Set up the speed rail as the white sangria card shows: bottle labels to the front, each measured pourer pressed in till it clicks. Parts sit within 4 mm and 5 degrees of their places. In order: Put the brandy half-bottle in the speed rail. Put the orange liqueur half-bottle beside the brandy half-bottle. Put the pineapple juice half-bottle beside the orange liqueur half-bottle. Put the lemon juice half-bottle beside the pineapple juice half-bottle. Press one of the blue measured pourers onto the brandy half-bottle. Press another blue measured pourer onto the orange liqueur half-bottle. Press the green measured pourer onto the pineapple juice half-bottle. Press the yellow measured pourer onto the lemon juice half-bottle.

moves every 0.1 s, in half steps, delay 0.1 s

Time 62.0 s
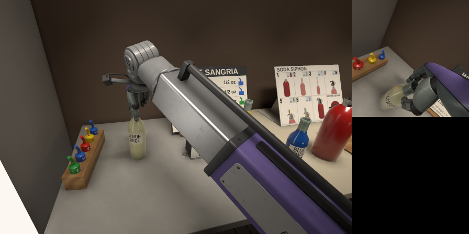C527 R468569392500600500469500595035t515523621i524571623m506573622r492531578l482532570e497529350

Rt500504501i500496500m500495500
Rt500508500i500492500m500491500
Rt500509500i500496500m500496500
Rt500504500i500497500m500496500
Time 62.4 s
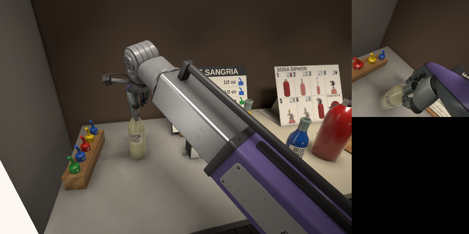C527 R468569392500600500469500595025t515527622i524567623m506567623r492531578l482532570e497529350

Rt501506498i499495499m500497499
Rt502517493i498489497m500491496r500499496l501499497
Rt503528488i498484496m500486494l502499496
R502496500t503528487r500499496
R502486500t504528488i497484496m499486495r500499496l502500496
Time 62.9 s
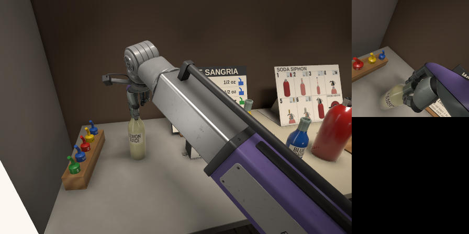C527 R468569392500600500469500595020t515530621i524565623m506564622r492531575l483532567e497529350

R502472500r500499496l501499496
R504454499m499486494r500499496l501499496
R511444504500498500500r500499496l501499496
R530444516500496500500r500499496l501500497
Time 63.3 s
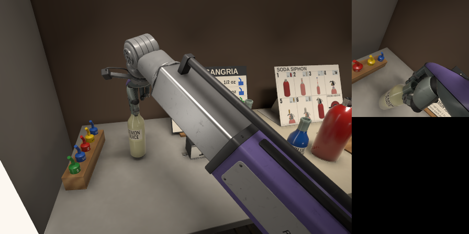C527 R468564392500600500469500595020t516530622i523565623m505564623r492529571l483530562e497526350

R552450532500494500500t502527488m500488494r500499496l500500497
R575456546500492500500r500499496
R592460556500490500500
R602464558500490500500m500488495r500500497l500501499
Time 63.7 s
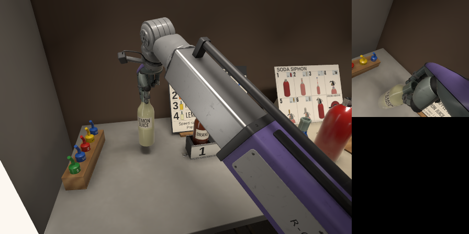C527 R479556399500600500465500594020t516530622i523565623m505564622r492528566l483530558e504518355

R606468555500490500500
R609470553500492500500
R611474550500492500500r500501498l501500500
R612478546502490500500
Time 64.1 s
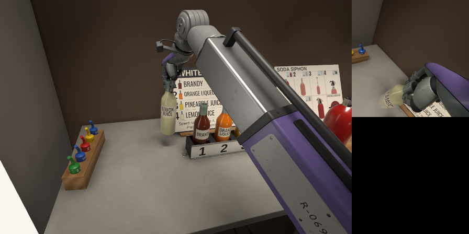C527 R498550410500600499459500591020t516530622i523565623m505564622r492528565l483531557e522513366

R615482541502490500500
R616484535502490498500
R617486533500490498500
R619488530500490500500t501526489
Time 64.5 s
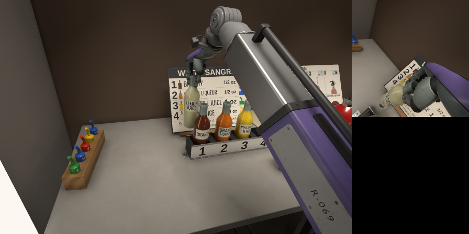C527 R520548418500600500453500588020t516530622i523565623m505564622r492529564l483531556e541511374

R620488528500490500500
R620488526500490500500
R618488528500490500500
R618486528500490500500
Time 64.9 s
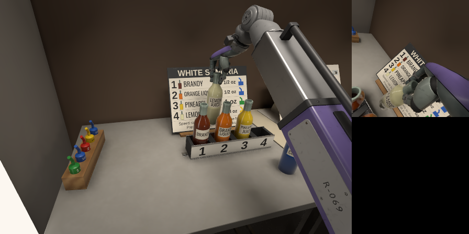C527 R543547424500600500447500584020t515530622i523565623m505564623r492529564l483531556e562510380

R620486526500490498500
R620486518500490498500
R620490505502490500500
R617494482502490500500
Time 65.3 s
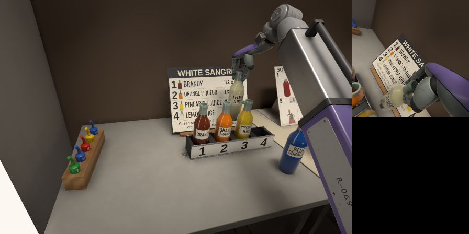C527 R565546429500600500441500581020t515530622i523565623m505564623r492529564l483531556e582508387

R610500458500490500500t502525490i499485496
R590506442500490498500
R568508437500492498500
R544506446
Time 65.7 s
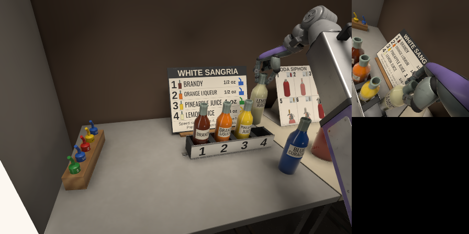C527 R585547422500600501435500576020t515530622i525564623m505564623r492529564l483531556e601509383

R526504460498498500500
R513500477498498500500
R507498486
hold
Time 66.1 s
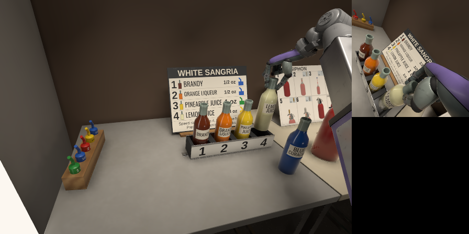C527 R590548415500600500434500575020t514530622i525564623m505564623r492529564l483531556e607511376

hold
hold
Ri497487496
R501494496
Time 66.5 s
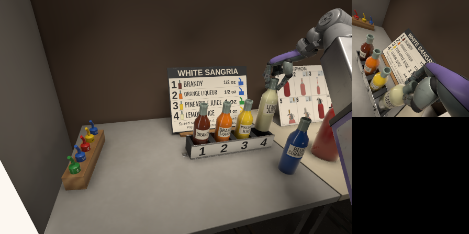C527 R590549415500600500434500575020t514530622i525564623m505564623r492529564l483531556e607511375

Rt503525489
R501492494t503526489i497486496
Rt503527488m500487494
Ri497485496m500486494
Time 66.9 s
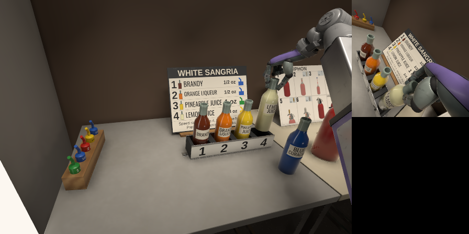C527 R590548414500600500434500575020t514530622i525564623m505564623r492529564l483531556e607511375

Rt503528488
hold
R502498498t503527488
R500510498500498500500
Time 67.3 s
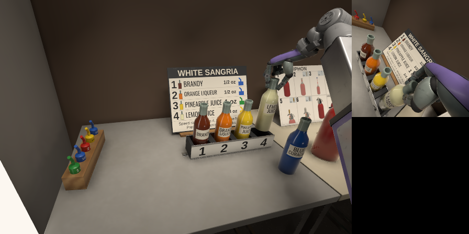C527 R590548414500600500434500575019t514530622i525564623m505564623r492529564l483531556e607511375

R500524498t503526489i497486496m500487494
R500536498500498500500
R500544498
R502556498
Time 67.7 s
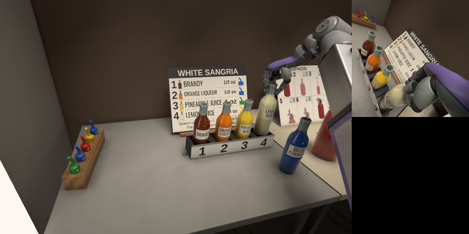C527 R589554414500600499433500574020t515530622i524564623m505564623r492529564l483531556e607515375

R501562496502498500500
R501554496t504525490m500488495
R501536496
R502520498500500500500
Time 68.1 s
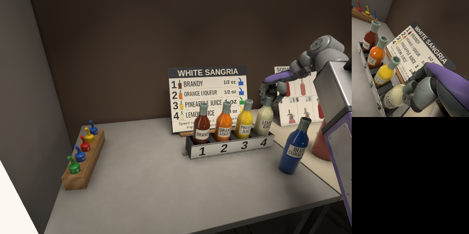C527 R589566414500600500432500574020t515530622i524564623m505564623r492529564l483531556e606526374

R502508498
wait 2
R502506500t501513496i499493499m500494498
Rt500500501i500501500m500500501r500500499
Rt500499500m500501500r500500499
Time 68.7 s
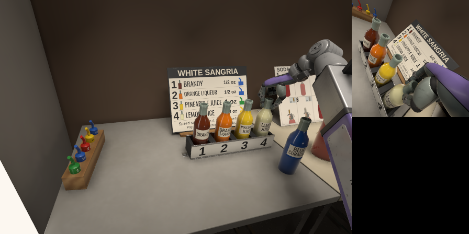C527 R589568414500600500432500574020t516529622i524564623m505564622r492529564l483531556e607529374

Ri500501500r499500500
R502504498t500500499m500501499r499500500
R502498498t500500499i500501500m500501500r500500499
R502474498t500495500i500507500m500505500r500500501l500500501
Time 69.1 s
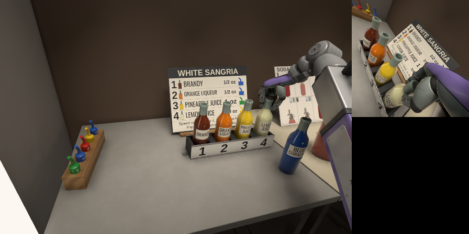C527 R590569414500600500432500574024t515527622i525566623m505566623r492529564l483531556e607529374

R500450498t500491500i500512499m500509500r500500505l500500502
R498434498i499511499m501509500r499501510l500500508
R489438498i499503499l500499508
R461450500t500499500r499502507l499501510
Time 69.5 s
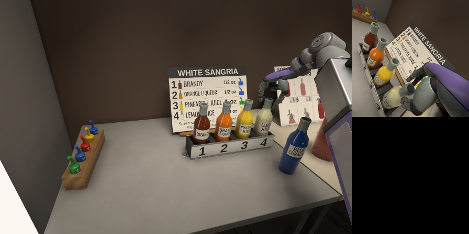C527 R589563414500600500432500574038t515521622i524575623m505572623r492529568l483531558e606523374

R430464498500498500500r500501503
R400476499500496500500r500501502
R384482500500496500500r500501501l500501502
R375490500500496502500l500501502
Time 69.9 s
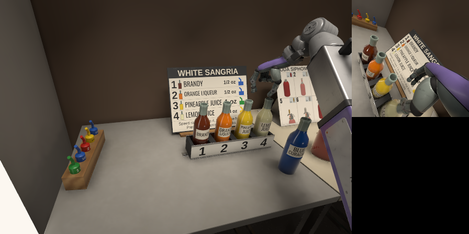C527 R578554414501600500432501573042t515519622i524576623m506576623r491531577l482531568e597516375

R373494498500494502500
R375500498500494502500
R375502498500494502500
R375508498500496502500
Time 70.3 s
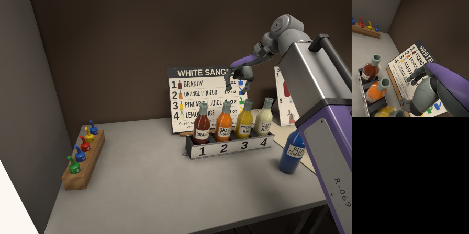C527 R553553414501600500429501571042t515519622i524576623m506576623r491532578l482532570e577515376

R374512496500496502500
R376516495500496502500
R378520493500496502500
R378522493500496502500
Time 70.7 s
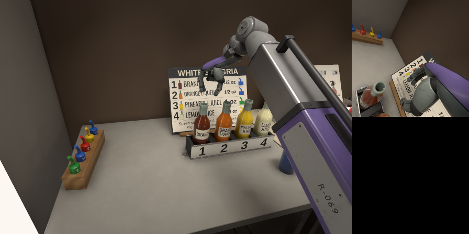C527 R529555414501600499427501569042t515519622i524576623m506576623r491532578l482532570e557517376

R378524493500496502500
R378524495500496502500
R378524495502496502500
R378526493502496502500
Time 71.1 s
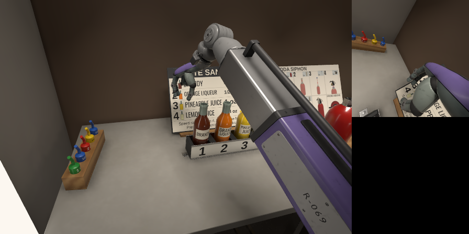C527 R508559413501600499426501567042t515519622i524576623m506576623r491532578l482532570e537521377

R378524493500496502500
R378522493500496502500
R378520493500496502500
R378518493500496502500
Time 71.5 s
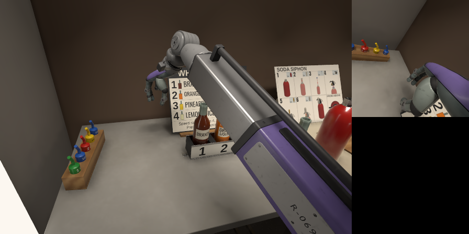C527 R481565412501600499424501565042t515519622i524576623m506576623r491532578l482532570e516525377

R376518493500496502500
R376518493500496502500
R378520493500496502500
R378524493
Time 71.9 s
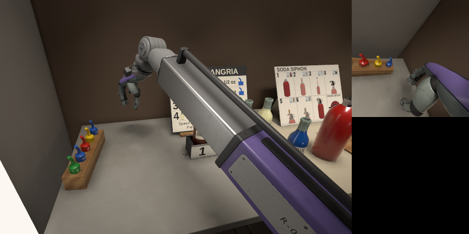C527 R457569411501600499422501563042t515519622i524576623m506576623r491532578l482532570e495527377

R380526495502496502500
R389530495
R403530496500496502500
R430524496
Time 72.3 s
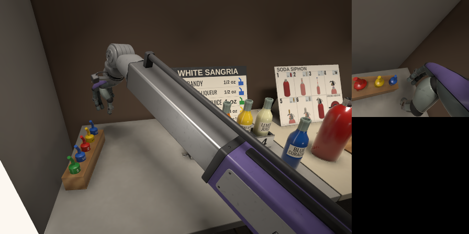C527 R433574409501600500421501561042t515519622i524576623m506576623r491532578l482532570e474532378

R453518498
R475508499
R487502499
hold
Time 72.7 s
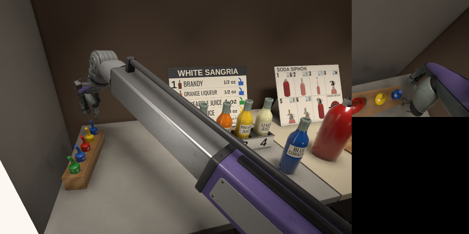C527 R422579409500600500420500560042t515519622i524576623m506576623r491532578l482532570e464535379

hold
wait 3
R502498502
hold
hold
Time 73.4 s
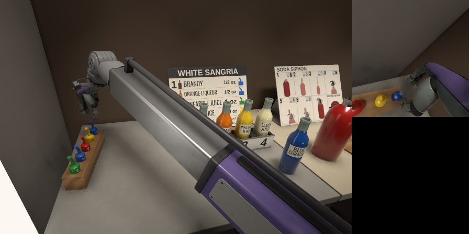C527 R422579409500600500420500560042t515519622i524576623m506576623r491532578l482532570e464535379

hold
R502522500t500501500i500499500m500499500
R504546499t500502500
R504566499t501512498i500495500m500494499r500499498l501500499
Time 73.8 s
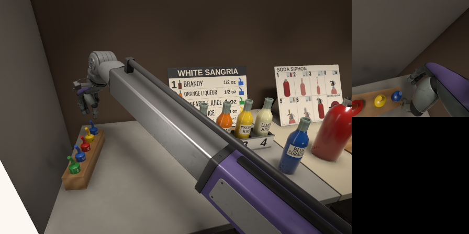C527 R422580409500600500420500560042t515519622i524576623m506576623r491532578l482532570e464536379

R504568499t500502500i500498500m500498500r500499500l500500501
R502562500t500507499i500496500m500496500r500499499l501500500
R502548502t499496501i500501500m500501501r500500501l500500501
R502526500
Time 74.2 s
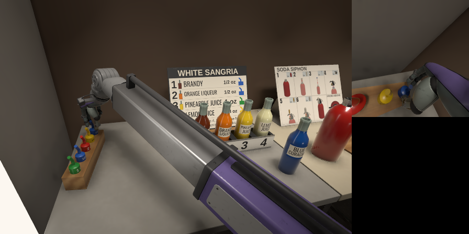C527 R422593410500600500420500560032t516525621i524572623m506572622r491531578l482532570e465548379

Rm500502500
R502498498r500500499
Rt500499500
hold
Rt500504500i500497500m500497500
Rt500505500i500494500m500493500
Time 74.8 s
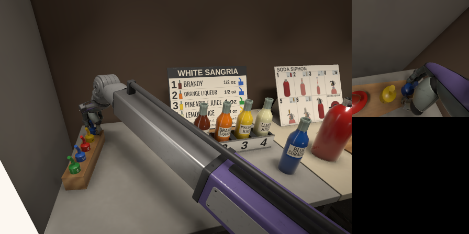C527 R422597410500600500420500560037t515522622i524573623m506573623r491531578l482532570e465551379

Ri500491500m500490500
Rt500504500i500496500m500495500
Rt500501500i500495500m500496500
Rt501510497i499496499m500496498r500500498l501500500
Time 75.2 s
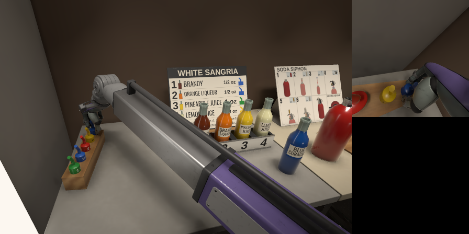C527 R422597410500600500420500560025t515526622i524566623m506566623r491531578l482532570e465551379

Rt502521492i499490497m500491496r500499496l501500497
Rt504530487i498486496m499487494r500499496l502499496
R502488500t503528488m499486494r500499496l502499496
R502470500t503527489i498484496m499485494r500499496l502500496
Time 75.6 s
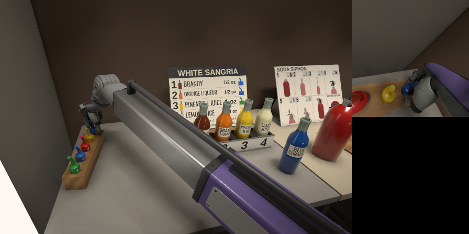C527 R422597410500600500420500560022t515529621i524566623m506565622r492531575l482532567e465551379

R502450500r500499496l501499496
R502434498r500499496l501499496
R514434497500506500500i497485496m500486494r500499496l500499496
R536440497500516500500t503526489i497486496r500499496
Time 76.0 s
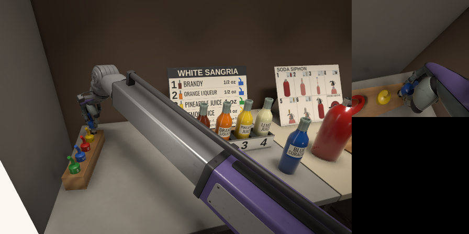C527 R422587410500600500420500560021t515529621i525565623m506564622r492529571l484530561e465544379

R566450494500526500500t503525490m500487494r500499496
R590452491500536500500t503524491m500487495r500500496l501501498
R608452490500542500500i498487496r500500496
R614454490500544498500m499488495l500501499
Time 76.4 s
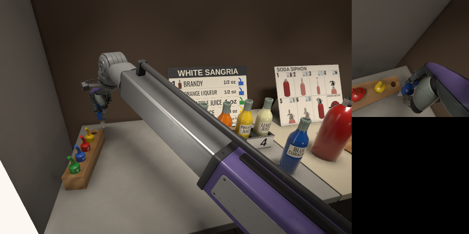C527 R435578409499600500433500574021t515529621i524565623m506564623r492528567l484530558e472536374

R618454489500544498500t503524491m499488495r500500497
R618454489500544498500
R618454487500544498500t503525490i497486497m500487495
R616454488500544498500t503526489i497486496m500486494
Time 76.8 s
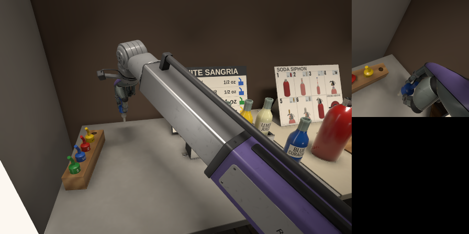C527 R457569407499600500457500590021t515529621i524565623m506564623r492528565l483531557e487529367

R612454487500544498500
R612452487500544498500
R611450485500546498500t503525490m499487494
R611450483500544498500
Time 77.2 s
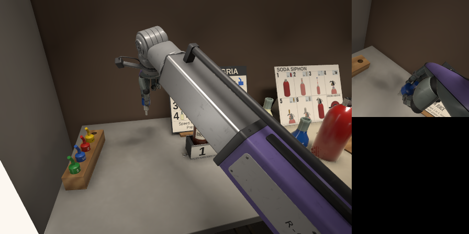C527 R478561404499600500484500599021t515529621i523565623m506564623r492528565l483531557e500522361

R611446485500544498500
R612444487500544498500t504527489i498485496
R612444487500546498500m500487495
R614446486500546498500
